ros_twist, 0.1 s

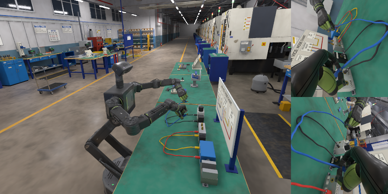R 561 -101 130, 50 10 -86, 7 99 15, 0, tips 16 37 106, 19 55 107, 7 45 63, -10 43 56, -22 42 51. L 560 185 131, 50 -10 -86, -8 98 -16, 3, tips 19 -33 107, 19 -58 107, 7 -45 63, -10 -43 56, -22 -42 51. Base. Camera 592 -1250 743, -25 90 -36, 97 25 -5

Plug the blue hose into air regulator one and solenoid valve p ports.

right_twist: {linear: {x: 0.049, y: 0.037, z: -0.112}, angular: {x: 0.03, y: -0.03, z: 0.24}}
right_gripper: {position: 0.000}
right_thumb: {thumb_x: 0.000, thumb_y: 0.000, thumb_z: 0.000}
right_index: {index_x: 0.000, index_y: 0.000, index_z: 0.000}
right_middle: {middle_x: 0.000, middle_y: 0.009, middle_z: -0.010}
right_ring: {ring_x: 0.000, ring_y: 0.000, ring_z: 0.000}
right_little: {little_x: 0.000, little_y: 0.000, little_z: 0.000}
left_twist: {linear: {x: 0.052, y: -0.018, z: -0.110}, angular: {x: -0.04, y: 0.00, z: -0.25}}
left_gripper: {position: 0.000}
left_thumb: {thumb_x: -0.002, thumb_y: 0.015, thumb_z: 0.011}
left_index: {index_x: -0.001, index_y: -0.014, index_z: 0.008}
left_middle: {middle_x: 0.000, middle_y: 0.000, middle_z: 0.000}
left_ring: {ring_x: 0.000, ring_y: 0.000, ring_z: 0.000}
left_little: {little_x: 0.000, little_y: 0.000, little_z: 0.000}
cmd_vel: {linear: {x: 0.000, y: 0.000}, angular: {z: 0.00}}
